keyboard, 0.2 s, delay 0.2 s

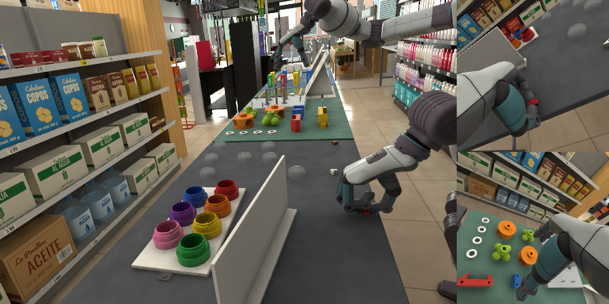R 266 130 1364, 0 100 0, -81 0 59, 119, tips 21 -14 152, 30 130 154, 6 130 155. L 259 396 565, 0 100 0, 98 0 -19, 2, tips 24 -40 133, 28 -71 135, 9 -54 91. Base. Camera 402, -4 35 94, 99 12 0

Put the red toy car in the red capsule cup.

L> a5 r40 w5 x1 index 1 2 0 middle 0 0 -3
